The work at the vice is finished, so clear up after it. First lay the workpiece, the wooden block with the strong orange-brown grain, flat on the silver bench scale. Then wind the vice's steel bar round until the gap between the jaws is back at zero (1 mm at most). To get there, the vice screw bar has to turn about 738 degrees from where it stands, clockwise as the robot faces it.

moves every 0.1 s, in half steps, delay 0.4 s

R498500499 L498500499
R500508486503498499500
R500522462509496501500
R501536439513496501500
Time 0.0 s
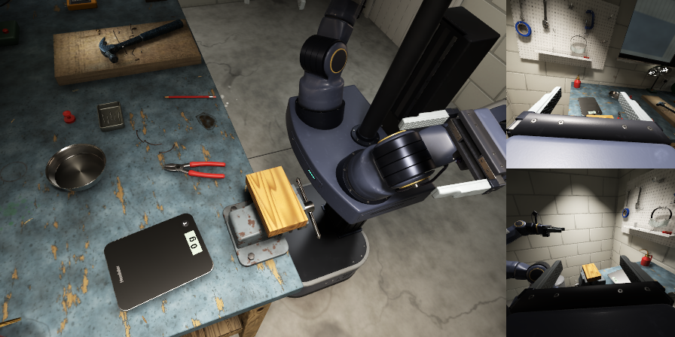C554 R520590425506507400400494493110e590580509 L570592326402509482481490598110e676616390

R501546420518494502500
R502552411519492503500
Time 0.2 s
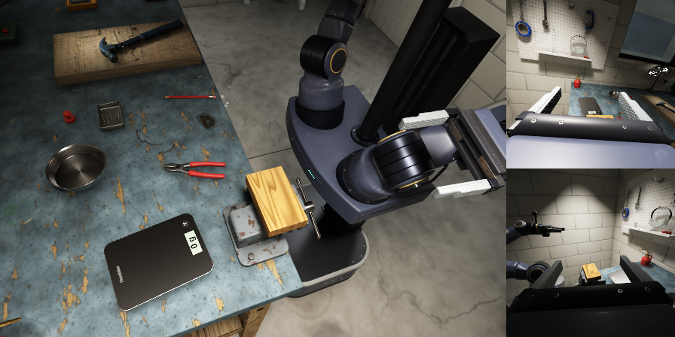C554 R520590425507507400400494493110e590580509 L570592326402509482481490598110e676616390

R503554409519492503500
R502556411519492503500
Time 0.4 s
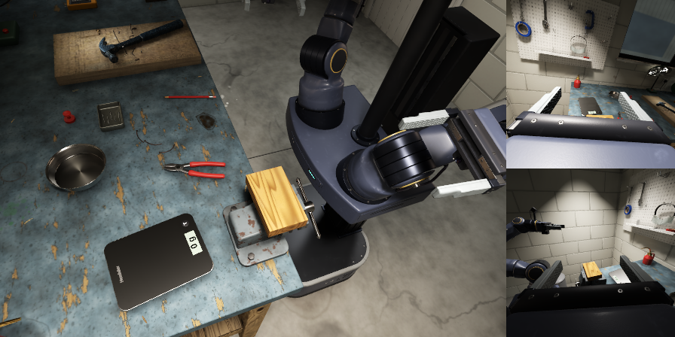C554 R520594419509512401401494491110e586577507 L570592326402509482481490598110e676616390

R503556412522492502500
R503558409522492502500
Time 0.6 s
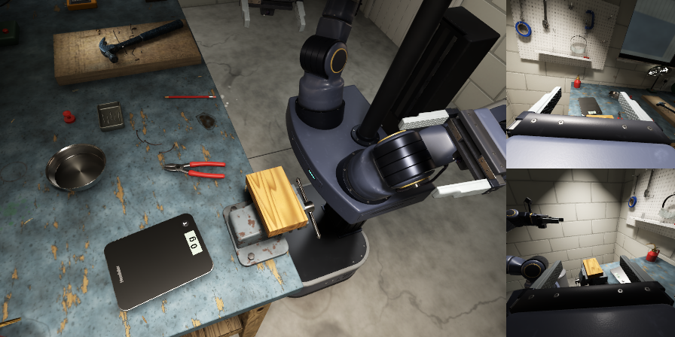C554 R520599409511520403401494487110e580574505 L570592326402509482481490598110e676616390

R503558412519492503500
R502556414519492503500
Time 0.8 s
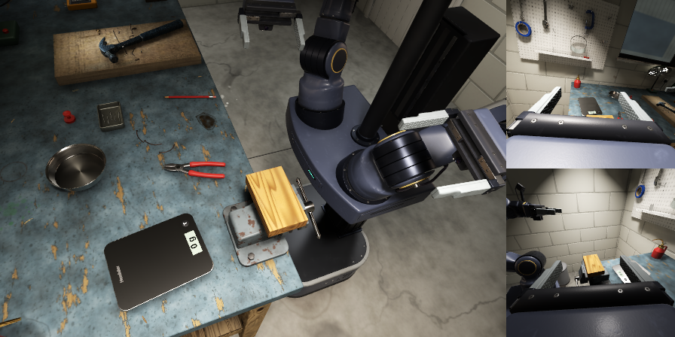C554 R521603402513525404401494485110e576572503 L570592326402509482481490598110e676616390

R502558414519492503500
R504560415519492503500
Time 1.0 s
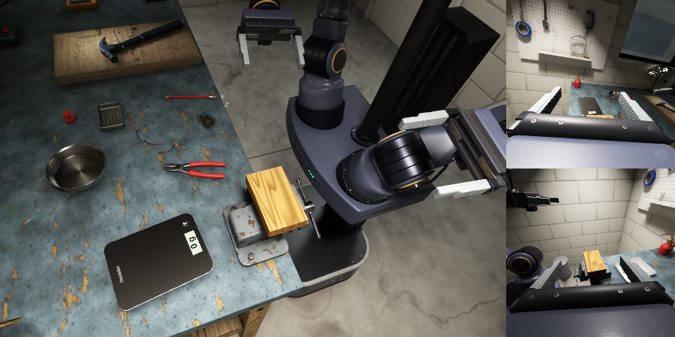C554 R521611390517535408402495480110e565568496 L570592326402509482481490598110e676616390

R505560418519494503500
R505562418521494504500
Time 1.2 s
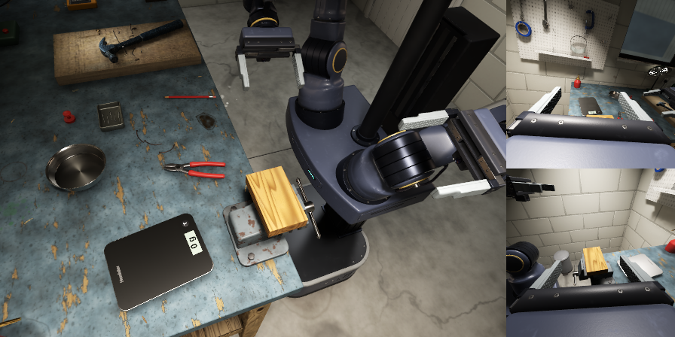C554 R521617381520541411403495476110e556565490 L570592326402509482481490598110e676616390

R504562422519492503500
R504564427519492503500
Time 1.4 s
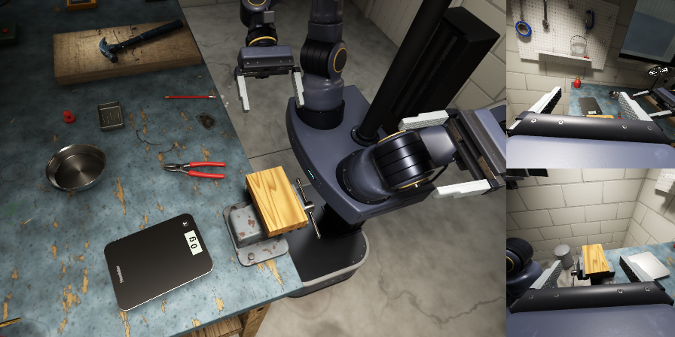C554 R522624372522548415404496473110e548564482 L570592326402509482481490598110e676616390

R506564435518494502500
R507552452513496501500
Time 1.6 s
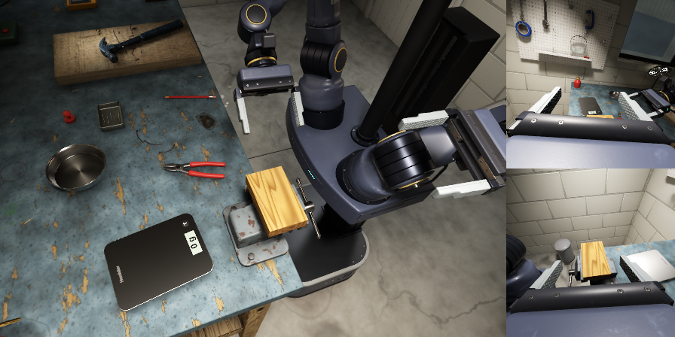C554 R523630363523554419405497470110e542564472 L570592326402509482481490598110e676616390

R506540468
R502522485502500501500
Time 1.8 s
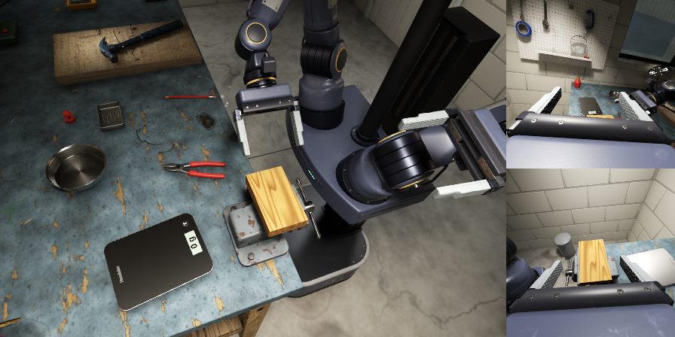C554 R523637355526560425406499467110e536564462 L570592326402509482481490598110e676616390

hold
hold
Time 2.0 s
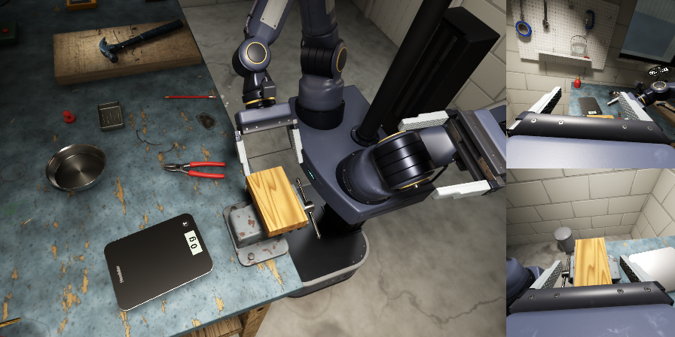C554 R524644349527565428406500465110e533566454 L570592325402509482481490598110e676616390

hold
hold
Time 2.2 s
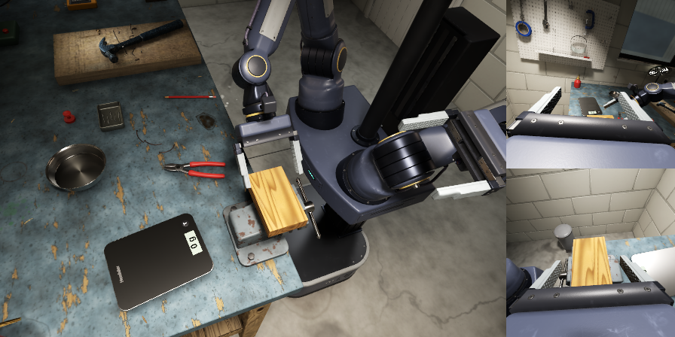C554 R524646347527565429406500465110e532566452 L570592325402509482481490598110e676616390

hold
R501498503
hold
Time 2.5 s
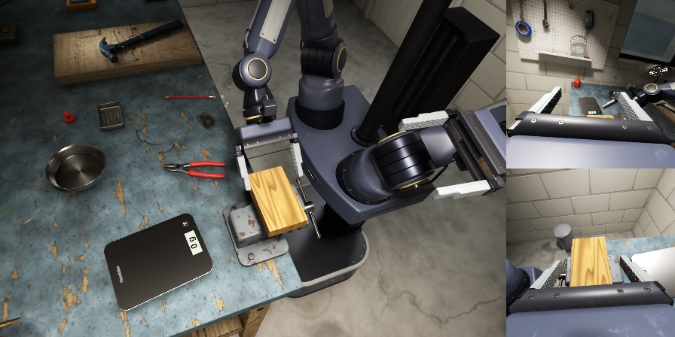C554 R524646347526565429406500465110e532567451 L570592326402509482481490598110e676616390

hold
R500504500
R504522493
R509544482
R509552478500498500500
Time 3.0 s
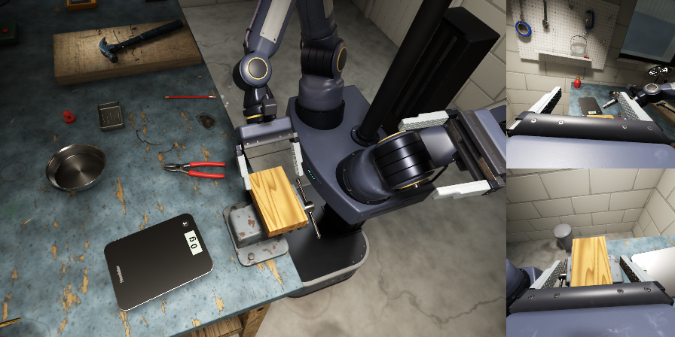C554 R524646347526565429406500465110e532567451 L570592326402509482481490598110e676616390

R508546479
R505534484
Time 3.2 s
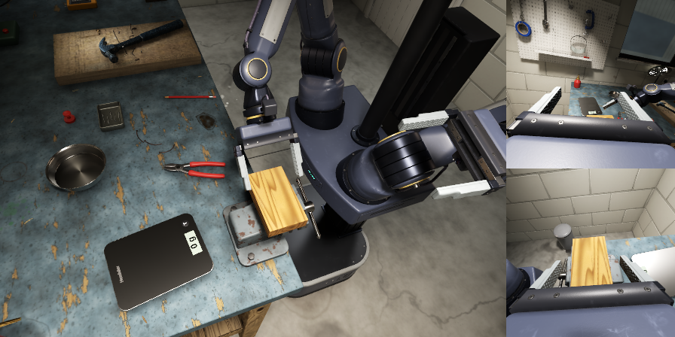C554 R524647347526565429406500465110e532567451 L570592326402509482481490598110e676616390

R504524490500500500460
R502514494500502500460
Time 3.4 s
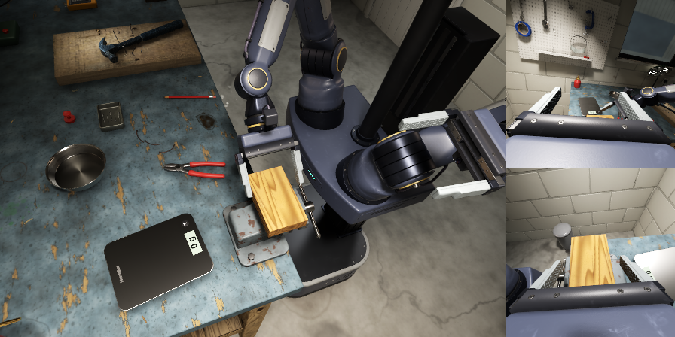C554 R526654344527565429407500464110e528569446 L570592326402509482481490598110e676616390

R501506498500500500460
R502500501500500500460
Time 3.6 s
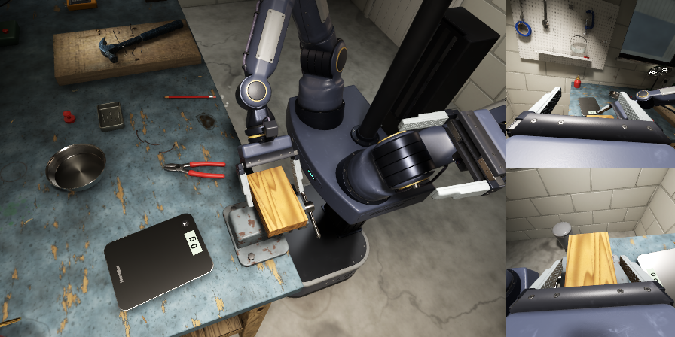C554 R527658342527565429407500464110e525571443 L570592325402509482481490598110e676616390

R499498502500500500460
R499498502500500500490
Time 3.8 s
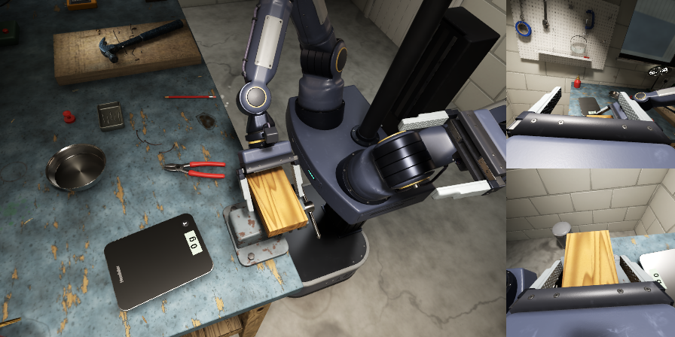C554 R527660341527565429406500465108e524572442 L570592325402509482481490598110e676616390

R499498502500500500490
R502498501500500500490
